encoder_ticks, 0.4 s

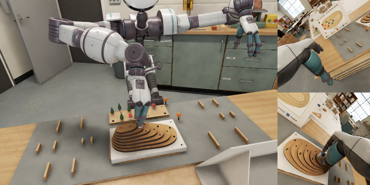R joints 143 35 -109 93 -116 69 -115, 904 -146 915, 3 -17 -99, 100 -5 4, 13, tips 21 34 153, 23 82 155, 9 53 86. L joints 75 93 -17 122 84 -76 32, 605 474 1041, 0 0 -100, -100 0 0, 119, tips 21 14 152, 30 -130 154, 6 -130 154. Torso joints 282. Base. Camera 1500 -213 1393, -85 10 -51, 15 99 -6
3677,2444,805,3101,723,2834,742,13,21,34,153,23,82,155,9,53,86,2903,3104,1857,3432,3008,1183,2408,119,21,14,152,30,-130,154,6,-130,154,282,0,0,2048

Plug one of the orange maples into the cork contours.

3711,2417,815,3116,761,2876,763,18,21,31,153,23,85,155,9,54,92,2903,3101,1859,3429,3009,1180,2406,119,21,13,152,30,-130,154,6,-130,154,281,0,0,2048
